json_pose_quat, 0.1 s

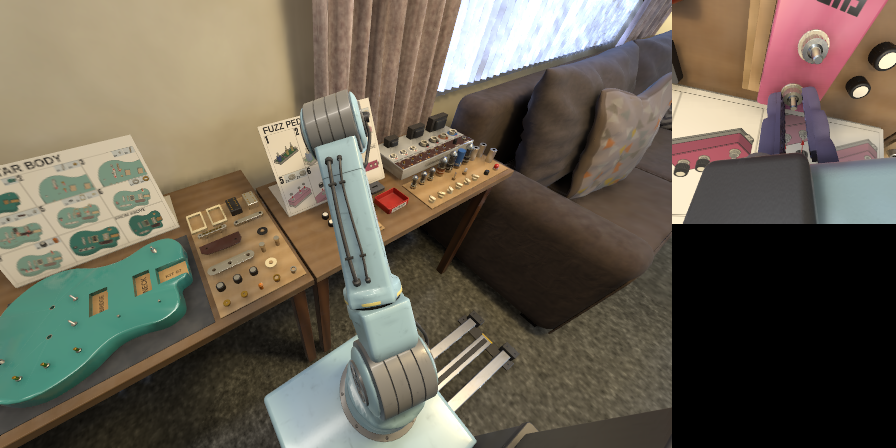R 565 -262 866, 0 1 -100, -49 87 1, 15. Camera 7 142 1447, 58 -37 -73, -54 -84 0
{"arm": {"position": [0.565, -0.262, 0.866], "rotation": [0.001, 0.255, -0.967, -0.004], "gripper": 0.015}}

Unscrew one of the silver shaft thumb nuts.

{"arm": {"position": [0.567, -0.259, 0.866], "rotation": [0.002, 0.489, -0.872, -0.004], "gripper": 0.000}}
